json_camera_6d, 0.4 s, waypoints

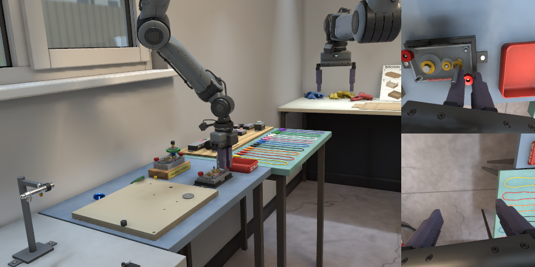R 460 -157 1256, 6 98 21, -91 -4 40, 94. L 87 110 1303, 6 97 22, 72 -19 66, 17. Base. Camera 1239, -6 -98 -21
{"right": {"position": [0.460, -0.157, 1.256], "rotation": [-0.402, 0.217, -0.890, -0.914, -0.036, 0.404], "gripper": 0.094}, "left": {"position": [0.087, 0.110, 1.303], "rotation": [-0.687, -0.124, 0.716, 0.724, -0.192, 0.662], "gripper": 0.017}, "base": [0.000, 0.000, 0.000]}

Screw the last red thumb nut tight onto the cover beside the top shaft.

{"right": {"position": [0.460, -0.156, 1.255], "rotation": [-0.402, 0.217, -0.890, -0.914, -0.036, 0.404], "gripper": 0.094}, "left": {"position": [0.088, 0.110, 1.303], "rotation": [-0.755, -0.106, 0.647, 0.653, -0.203, 0.729], "gripper": 0.032}, "base": [0.000, 0.000, 0.000]}
